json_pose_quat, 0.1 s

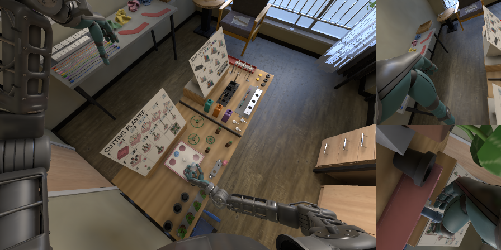R 291 -54 95, 98 2 -21, -3 100 -1, 34, tips 10 21 123, 23 67 124, 6 72 126, -10 42 57. L 679 185 601, 0 0 -100, -98 18 0, 96, tips 15 12 123, 21 -106 124, 4 -106 125, -13 -107 122. Base. Head -10 66. Camera 219 -10 894, 40 -7 -91, -17 -99 0
{"right": {"position": [0.291, -0.054, 0.095], "rotation": [0.630, -0.014, 0.777, 0.003], "gripper": 0.034, "thumb": [0.010, 0.021, 0.123], "index": [0.023, 0.067, 0.124], "middle": [0.006, 0.072, 0.126], "ring": [-0.010, 0.042, 0.057]}, "left": {"position": [0.679, 0.185, 0.601], "rotation": [0.002, 0.641, -0.768, -0.001], "gripper": 0.096, "thumb": [0.015, 0.012, 0.123], "index": [0.021, -0.106, 0.124], "middle": [0.004, -0.106, 0.125], "ring": [-0.013, -0.107, 0.122]}, "base": [0.000, 0.000, 0.000], "head": [-0.171, 1.151]}

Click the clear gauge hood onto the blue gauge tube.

{"right": {"position": [0.272, -0.054, 0.099], "rotation": [0.624, -0.013, 0.781, 0.004], "gripper": 0.041, "thumb": [0.014, 0.019, 0.125], "index": [0.023, 0.073, 0.125], "middle": [0.006, 0.075, 0.126], "ring": [-0.010, 0.041, 0.063]}, "left": {"position": [0.679, 0.185, 0.600]}, "head": [-0.168, 1.150]}
